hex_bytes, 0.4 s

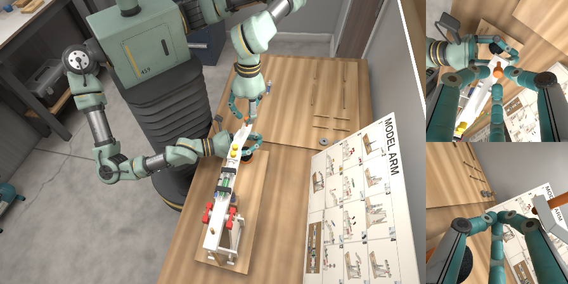R 55 691 494, 98 10 18, 21 -50 -84, 0, tips 0 -7 147, 7 4 147, -6 4 147. L 24 583 507, -7 99 -13, 71 14 69, 24, tips 0 20 146, 17 -10 147, -17 -10 147. Base. Camera 799, -11 81 58, 99 13 0

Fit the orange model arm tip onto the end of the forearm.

800800800800800800FFF8008008008008008007F37FF7FD7F07E87B9681879804F3B8007BC8007C2829802838822801800800800
